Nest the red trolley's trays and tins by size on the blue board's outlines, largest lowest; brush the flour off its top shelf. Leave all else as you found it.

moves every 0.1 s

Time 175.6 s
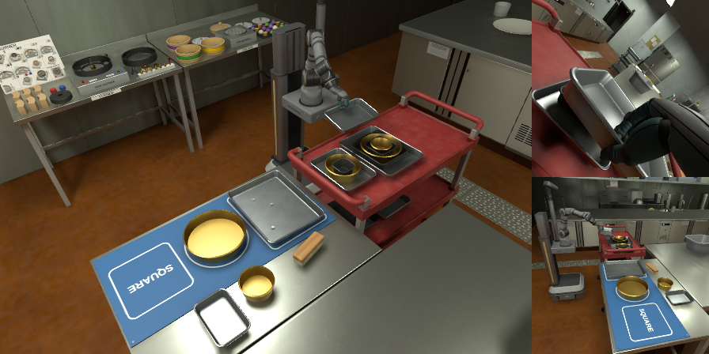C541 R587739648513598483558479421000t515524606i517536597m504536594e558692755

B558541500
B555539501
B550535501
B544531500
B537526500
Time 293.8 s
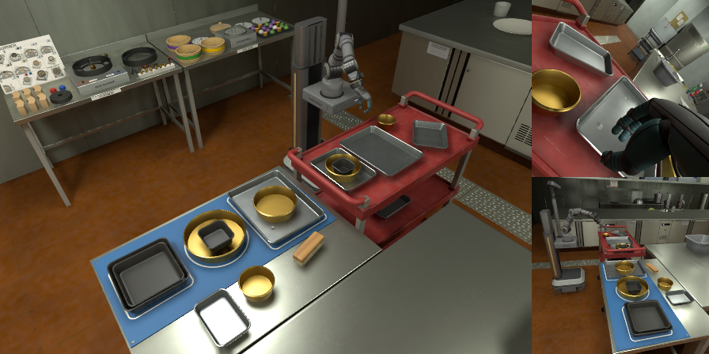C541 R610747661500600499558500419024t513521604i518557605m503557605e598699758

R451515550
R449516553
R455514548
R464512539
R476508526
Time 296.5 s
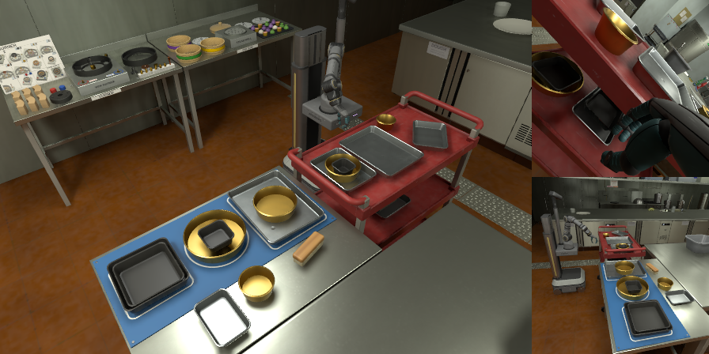C541 R591784682500600500558500419024t513521604i518557605m503557605e591720776

R500521499e500527501
hold
hold
R500502500
hold
hold
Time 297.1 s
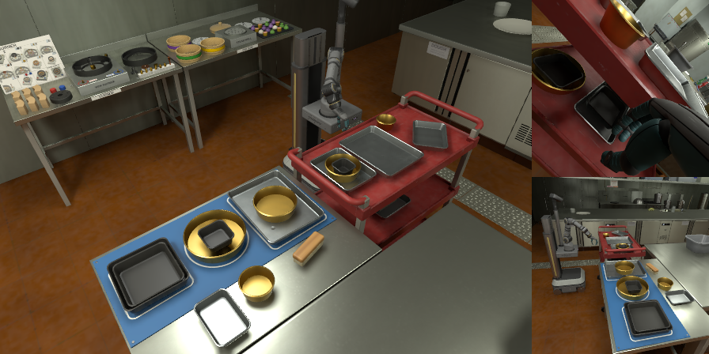C541 R591788682500600500558500419024t513521604i518557605m503557605e591727776

R499512499499500499500
R498524498498500498500
R496543497496499496500
R496557494494499495500
R499566489492499494500
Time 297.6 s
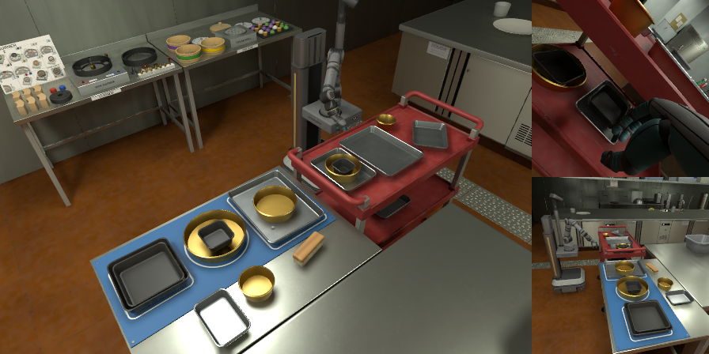C541 R591800681504600496559494419024t513521604i518557605m503557605e591727774

R503569483491500493500
R510565475490500493500
R517559468490501493500
R525550462490501493500
R530542457491501493500
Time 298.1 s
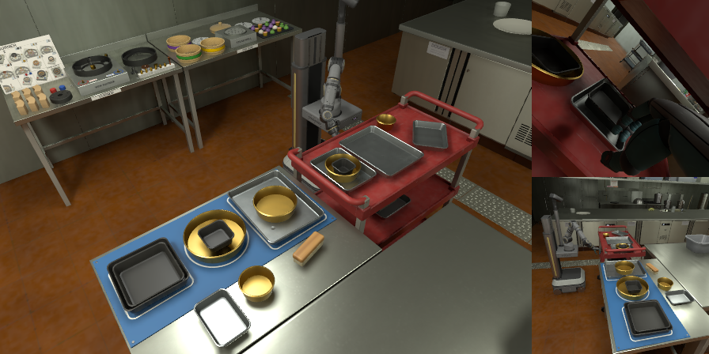C541 R595821672512598485558481421024t513521604i518557605m503557605e590734758

R535536454491500493500
R537531452491500493500
R538529451491500494500
R538528451491500494500
R539525452492500494500
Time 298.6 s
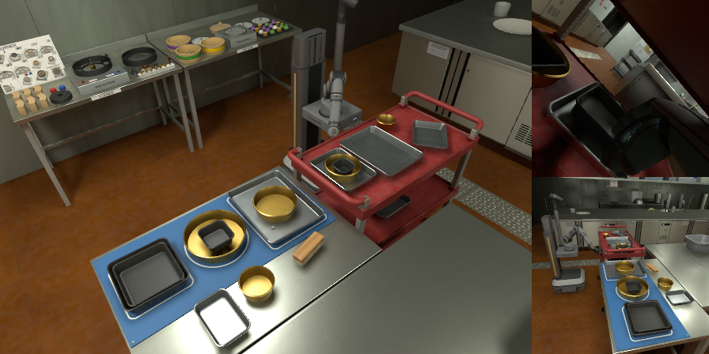C541 R608834652520594473556467424024t513521604i518557605m503558605e591747743

R537522453494500495500
R534517457
R530512464497500498500
R521506475
hold
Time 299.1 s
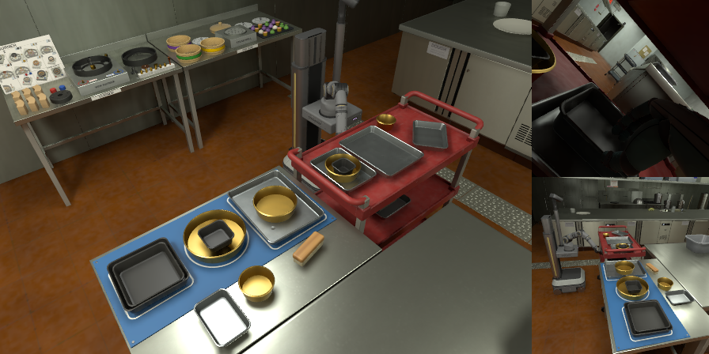C541 R618840638523593470554462425024t513521604i518557605m503558605e594760733

hold
hold
hold
hold
R502505495501499501500
R504511491503498503500
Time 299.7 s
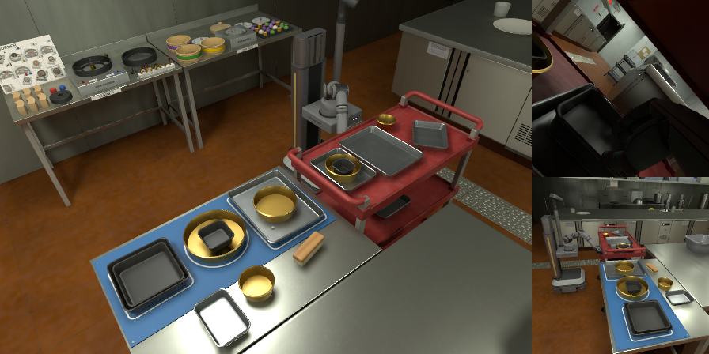C541 R620840637523592469554461425024t513521604i518557605m503557605e594762733

R505518490504498504500
R504521491505499504500
R504521494504499504500
R503520496504500504500
R503519496504500504500
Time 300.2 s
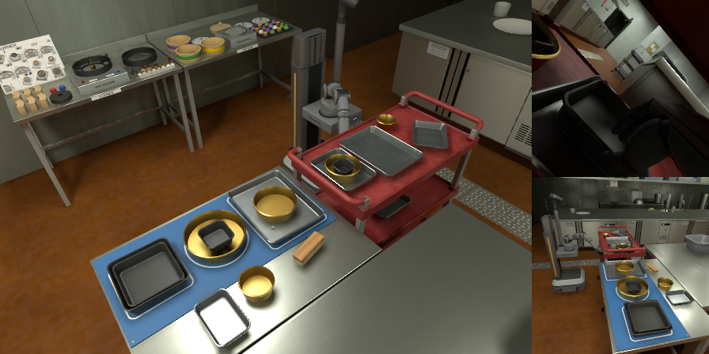C541 R621847634519595475557468425024t513521604i518557605m503557605e597769729

R503518496504500503500
R503518496504500503500
R503517496504500503500
hold
hold
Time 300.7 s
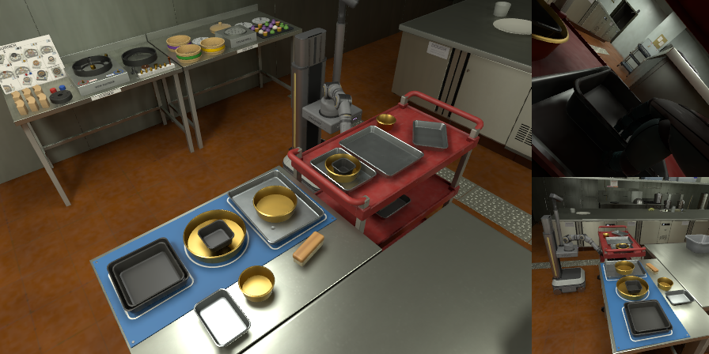C541 R622854632515597480559475423024t513521604i518557605m503558605e599776728

R501503500
hold
hold
hold
Rt501507500i500494500m500494500
Rt502515499i499483494m501483492
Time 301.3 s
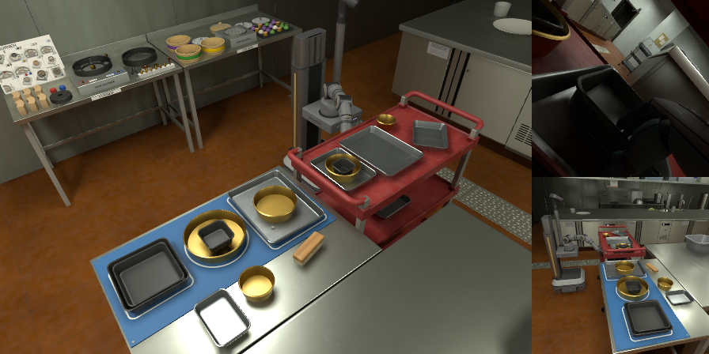C541 R622855632515597480559475423022t513522604i518557605m503557605e599777728

Ri499482494
Ri499483492m501484490
Rt500509498i499486491m500486489
Rt500514497i499485490m500487489
Rt501520494i498485489
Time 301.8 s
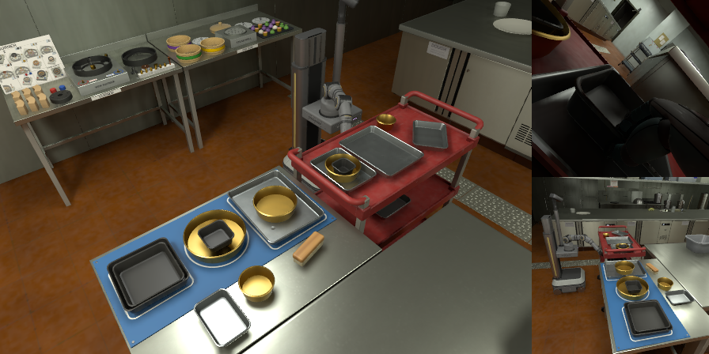C541 R622855632515597480559475423000t514528606i517538599m504539596e599777728

Rt501526491i498486489
Rt502531487i498486489m501491492
Rt501533486
Rt501534485
R500499499
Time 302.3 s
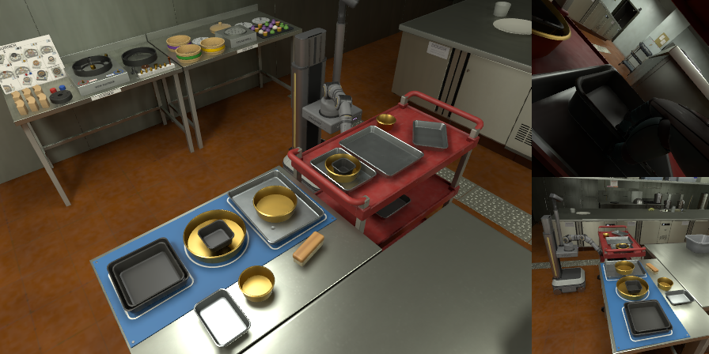C541 R622855632515597480559476423000t513528606i518538598m504538595e599777728

hold
hold
R500494500497500497500
R499487501494500495500
R499477501489500491500
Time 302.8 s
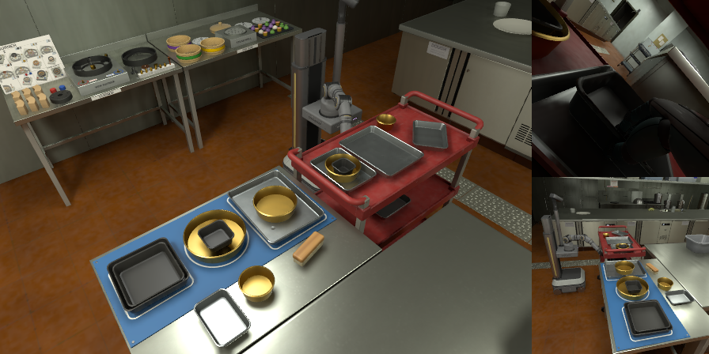C541 R622854632516596479558473423000t513528606i518538598m504538595e598776728

R498470502486500489500
R498469502485500488500
R498472502487500490500
R499481501491500493500
hold
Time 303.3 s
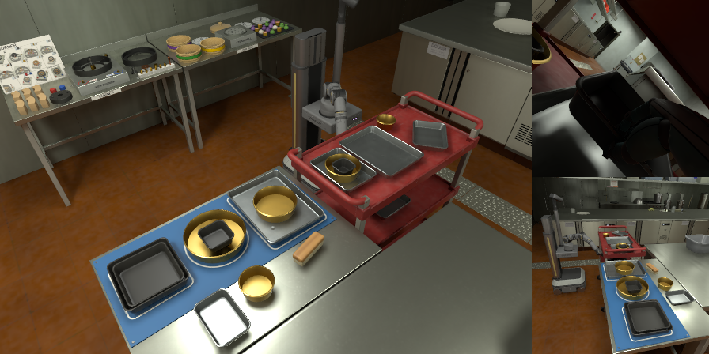C541 R622844632527589464554454429000t513528606i518538598m504538595e592768730

hold
hold
hold
hold
B496500500
B485500500
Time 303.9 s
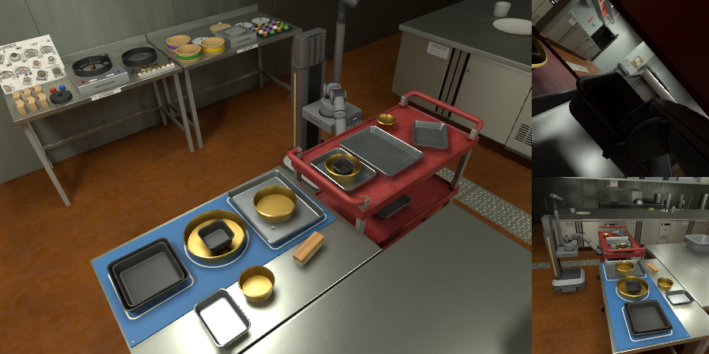C541 R622843632529588462553452430000t513528606i518538598m504538595e591768730

B468500500
B453501500
B443501500
B441501500
B445500500
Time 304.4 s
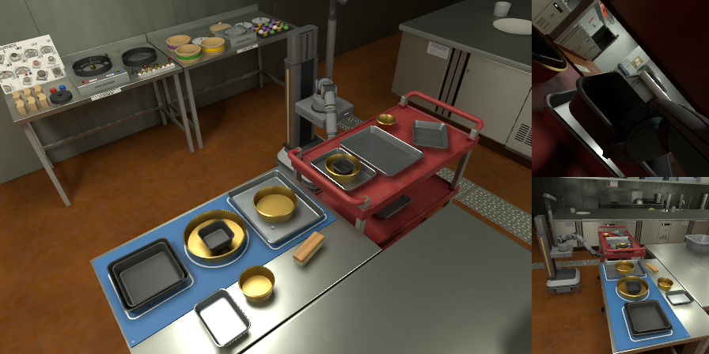C541 R609843651529588462553452430000t513528606i518538598m504538595e578768748

B456500500
B471500500
hold
hold
hold
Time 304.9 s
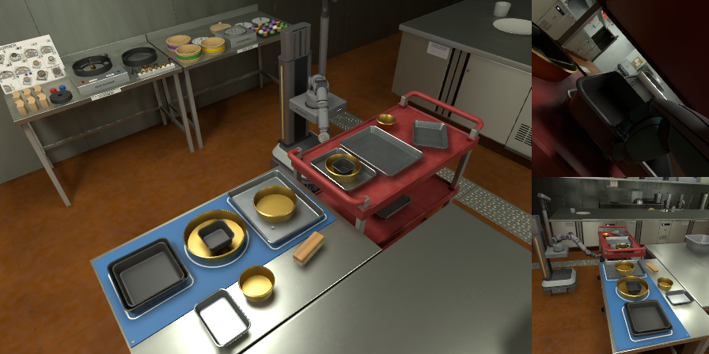C541 R601843661529588462553452430000t513528606i518538598m504538595e571768758

hold
hold
hold
R493497509501500501500
R486495519502500502500
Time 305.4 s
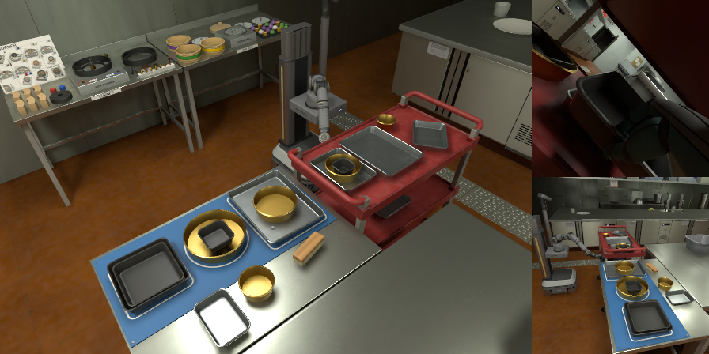C541 R601843661529588462553453430000t513528606i518538598m504538595e571768758

R474492534504501503500
R466490545505501504500
R459489554506501505500
R456488558507501505500
R455488560508501506500
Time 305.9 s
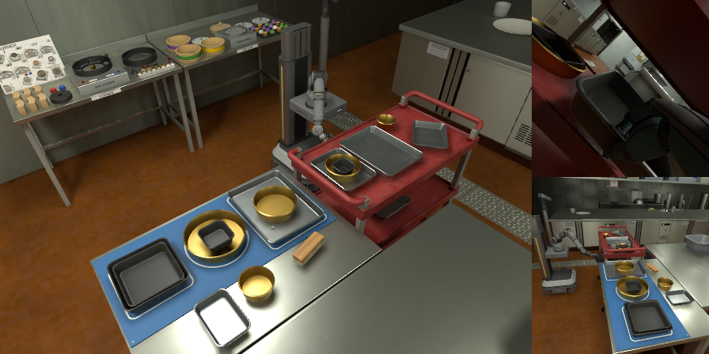C541 R592841675524591467555459427000t513528606i518538598m504538595e567754766

R454488560508501505500
R455486560508501506500
R456482558508501505500
R465467548506500504500
R473452536505500503500
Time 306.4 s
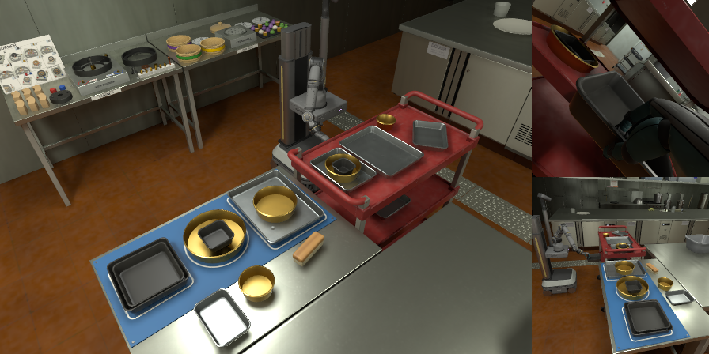C541 R574835699517596476556471422000t513528606i518538598m504538595e565740779

R484437522
R492429511
R497424505
R499422501
R499421500
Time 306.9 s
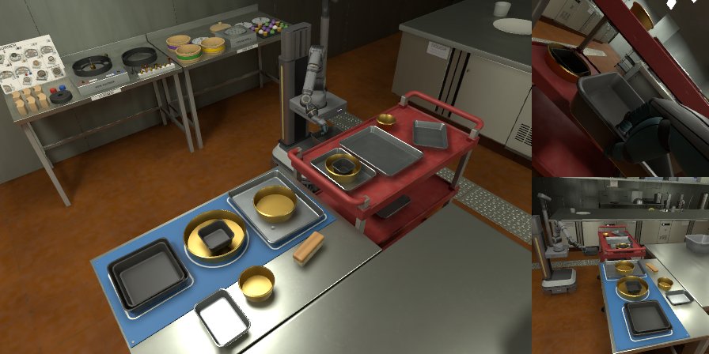C541 R570813705515597479556474422000t513528606i518538598m504538595e567730796

R500421500
R500422500
R500425500
R500434500
R500446500
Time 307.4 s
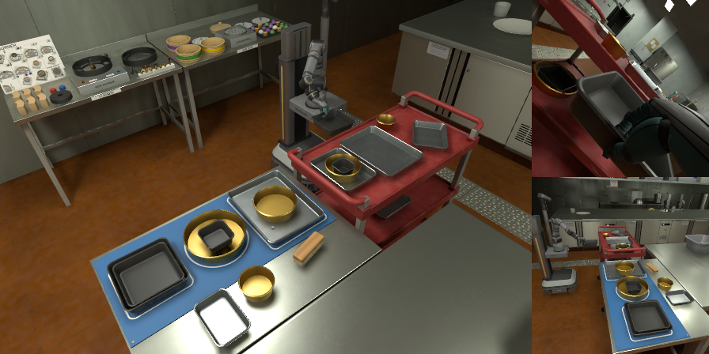C541 R570782705515597479557474422000t513528606i518538598m504538595e569727806

R500464500
hold
hold
hold
hold
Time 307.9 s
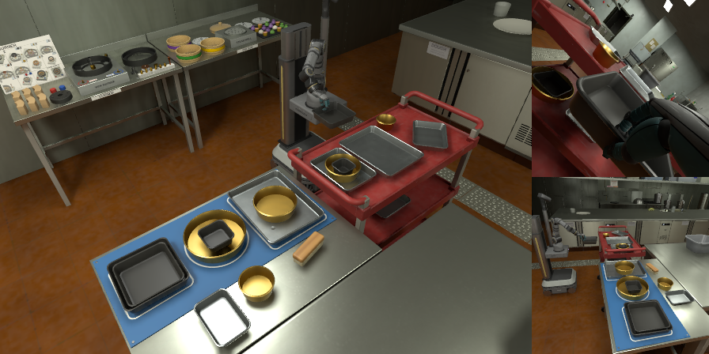C541 R570773705515597479556475421000t513528606i518538598m504538595e569726808

hold
hold
hold
hold
R500500499
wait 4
R500496500e500496500
R500489500e500490500
R500481500e500481500
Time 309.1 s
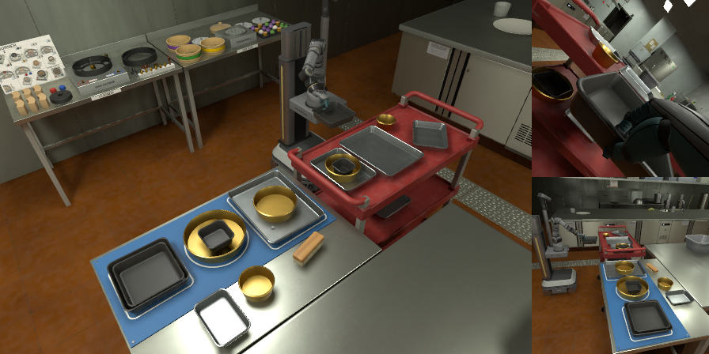C541 R570772705515597479556474421000t513528606i518538598m504538595e569726807

R501472499e500475500
R500465499e500471501
R500464499e500470500
R500464500e500470501
R500468500e500470501
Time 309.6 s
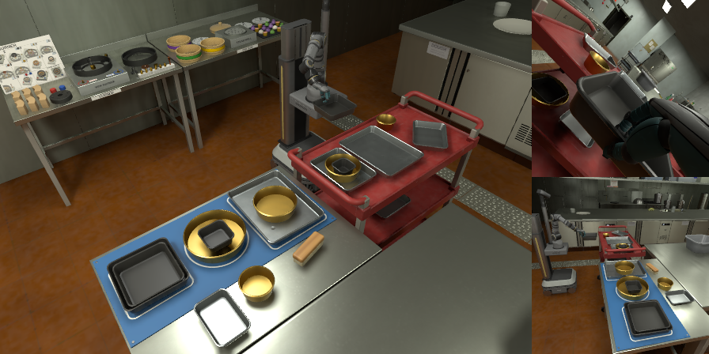C541 R570760705515597479556474422000t513528606i518538598m504538595e569716807

R500470500e500470501
R500470500e500470500
R501471500e500470500
R501470500e500470500
R500470500e500470500
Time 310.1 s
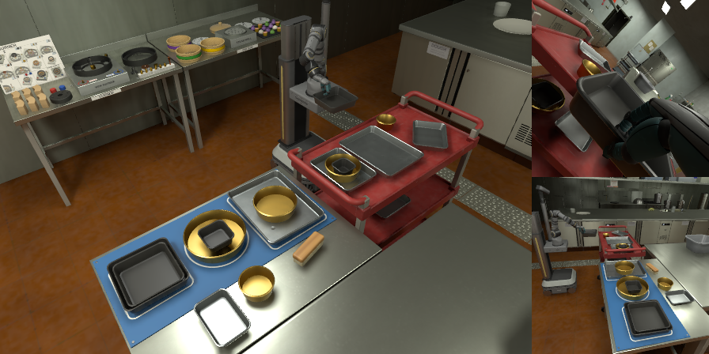C541 R570749705515597479556474422000t513528606i518538598m504538595e569705808

R500469499e500470500
R500469499e500470500
R500473499e499470500
R500480500e499474500
hold
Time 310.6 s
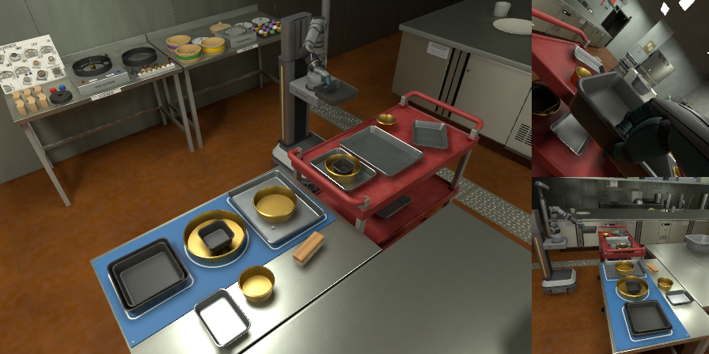C541 R570739705515597479556474421000t513528606i518538598m504538595e569694807

hold
hold
hold
hold
B501498500
B501495500
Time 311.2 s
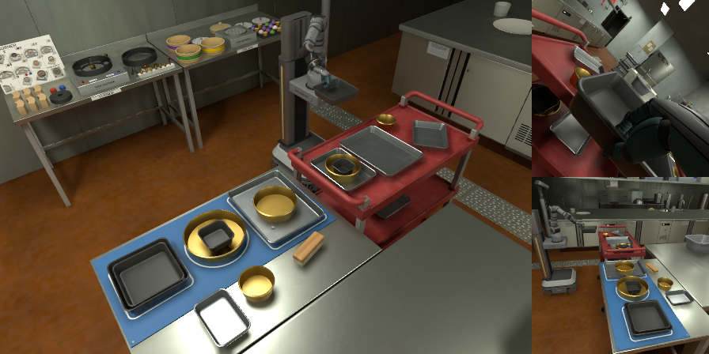C541 R570738705515597479556474422000t513528606i518538598m504538595e569692807

B502491500
B503486500
B505481500
B506476500
B507472500
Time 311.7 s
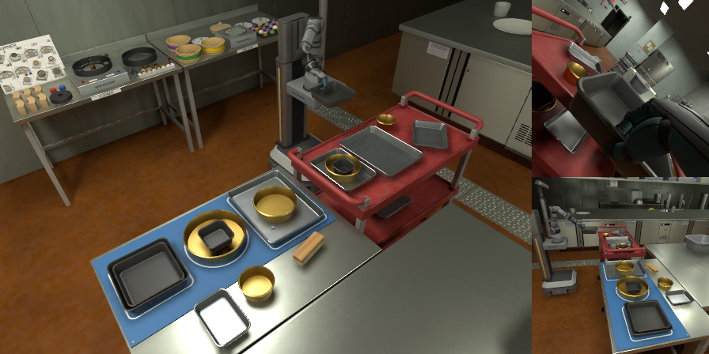C541 R565738699515597479556474422000t513528606i518538598m504538595e564691801

B508468500
B509464500
B510460500
B510456499
B511452499
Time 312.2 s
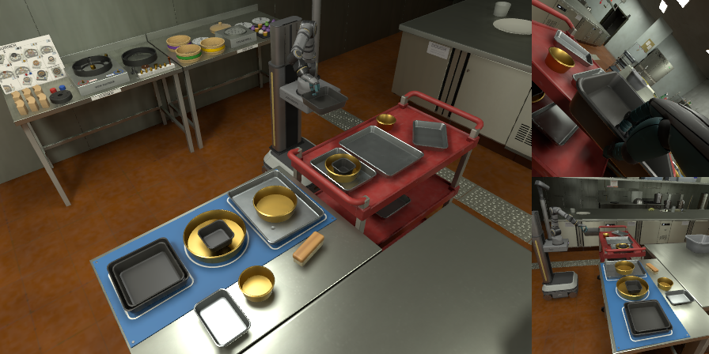C541 R553738685515597479556474421000t513528606i518538598m504538595e552691787

B512448500
B514444500
B515441500
B515438499
R500499499 B515436500
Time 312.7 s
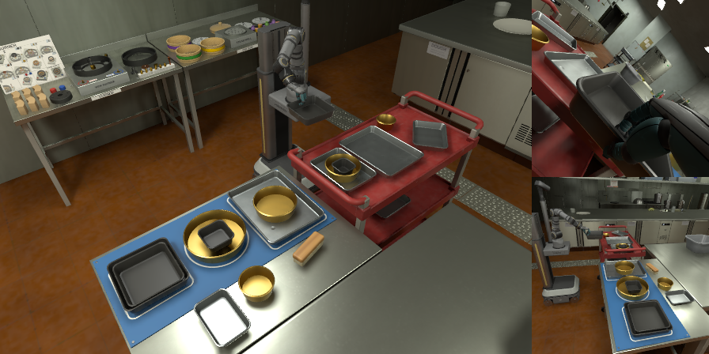C541 R535738663515597479556474421000t513528606i518538598m504538595e533691765

B516433500
B517430500
B518428499
B518426499
B518424500
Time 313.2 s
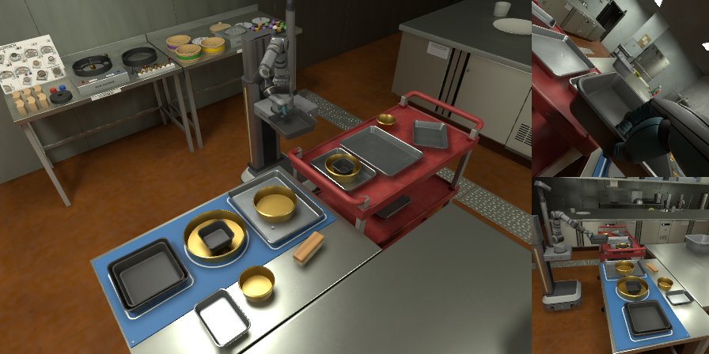C541 R509738632515597479556474421000t513528606i518538598m504538595e510691738

B519422500
B519421500
B519421499
B519420500
B520419500
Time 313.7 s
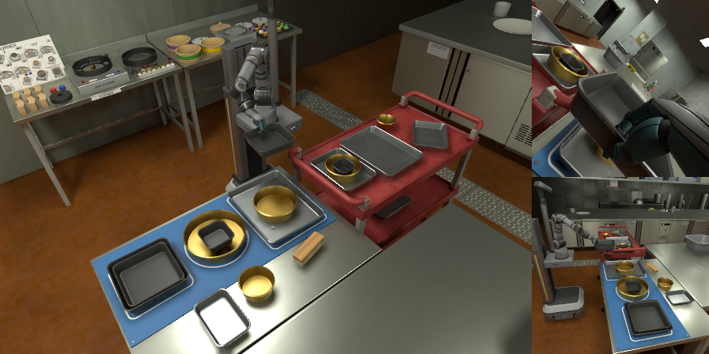C541 R485738605515597479556474421000t513528606i518538598m504538595e484691707

B520419500
B520419499
B519419499
B519420499
B519421500
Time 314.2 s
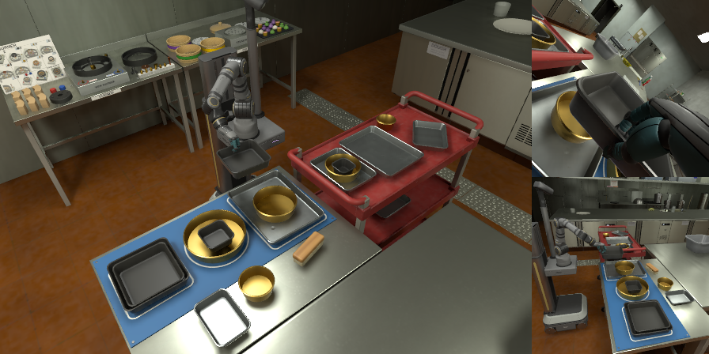C541 R455738570515597479556474421000t513528606i518538598m504538595e458691676

B519422500
B519423500
B518425499
B518427500
B517429500
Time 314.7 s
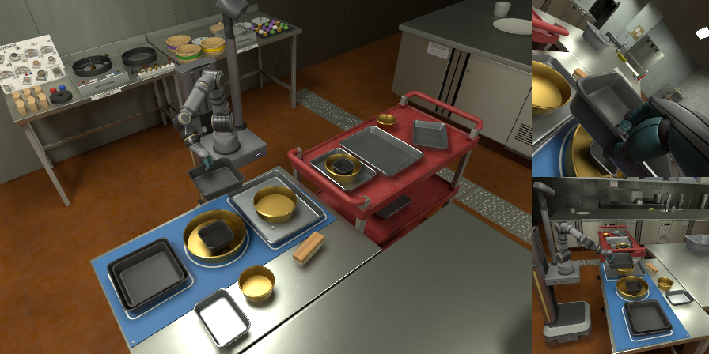C541 R431738541515597479556474421000t513528606i518538598m504538595e432691646

B517431500
B516433499
B516436499
B515439500
B514443500
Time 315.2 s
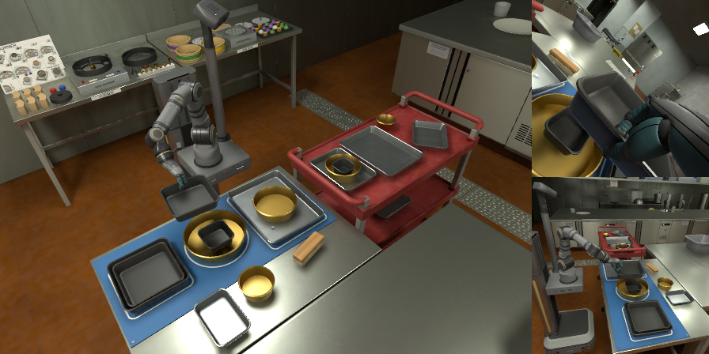C541 R409738516515597479556474421000t513528606i518538598m504538595e411691621

B513446500
B512450500
B511453500
B510457500
B510461499
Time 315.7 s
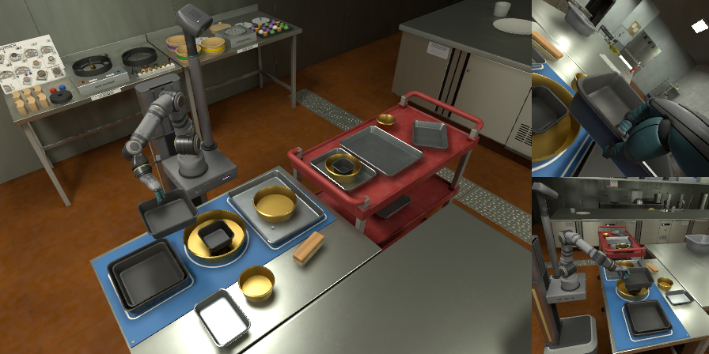C541 R394738499515597479556474421000t513528606i518538598m504538595e394691602

B509466500
B507470500
B506474500
B505478499
B504483500
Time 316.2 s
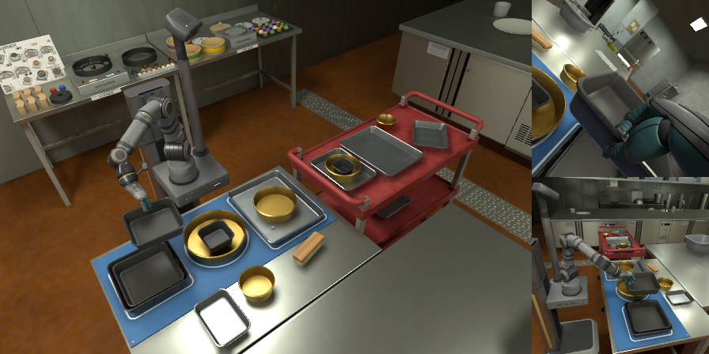C541 R384738487515597479556474421000t513528606i518538598m504538595e384691590

B503487500
B502492500
hold
hold
hold
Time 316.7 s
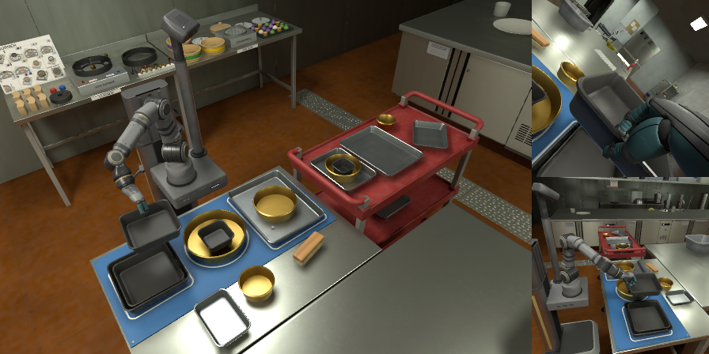C541 R382738485515597479556474421000t513528606i518538598m504538595e382692587

R497509494500499500500
R492521488501499501500
R486537479503498502500
R481550471504497504500
R478559467505496504500
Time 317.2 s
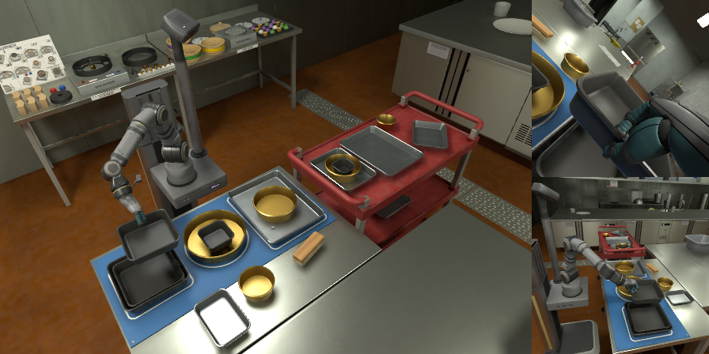C541 R378749479513598483558478421000t513528606i518538598m504538595e381693580

R477562465504496504500
R480556469504497504500
R484546475503498503500
R490529484
R495516491
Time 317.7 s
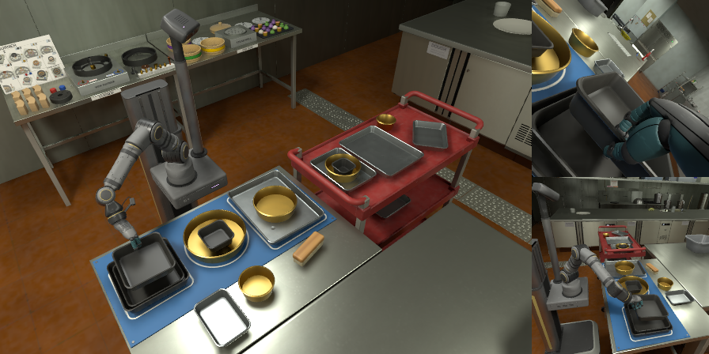C541 R371767470510599489562485423000t513528606i518538598m504538595e377702563

hold
R499501499
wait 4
R500498500
hold
hold
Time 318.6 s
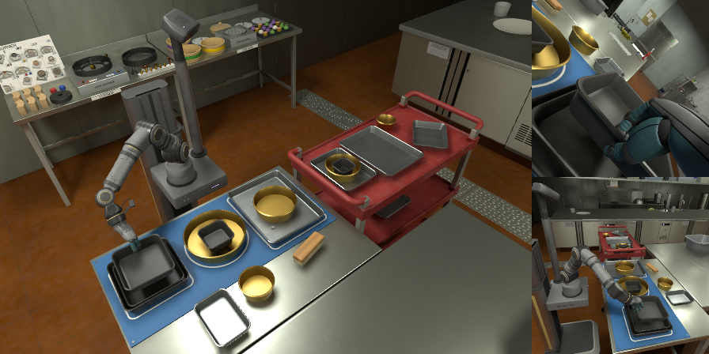C541 R371768469509599488562485423000t513528606i518538598m504538595e376703562

R500508500
R500518499499500500500
R500528499
R500531499
R500532500
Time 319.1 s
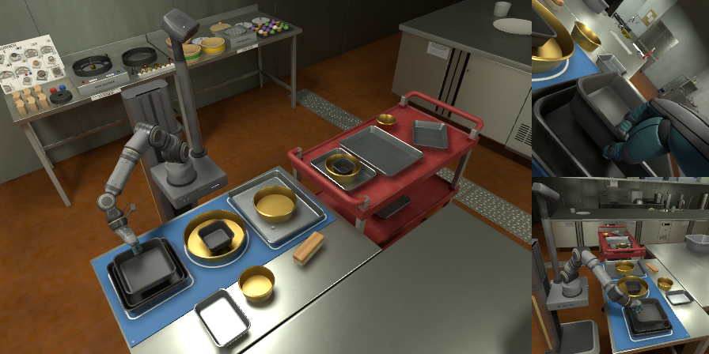C541 R371773469509599488562485423000t513528606i518538598m504538595e376704560

R501530500500500501500
R501526500504500504500
R501520499507500507500
R502515498510500509500
R502512498510500509500
